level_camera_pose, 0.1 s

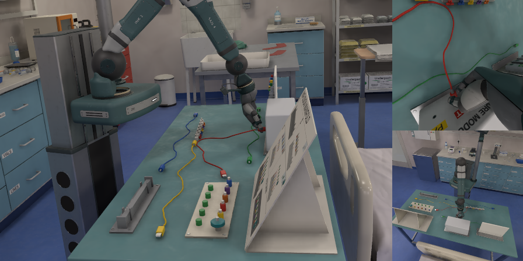R 189 489 1591, 41 72 -55, -1 61 79, 1, tips 19 36 123, 16 60 125, 6 45 62. Base. Camera 554, -2 29 96, 100 8 0
R547622648541572445499561579001t500500500i500500500m500500500 B500500500

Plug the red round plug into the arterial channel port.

R550622647542572444500561579000t501532483i507464480
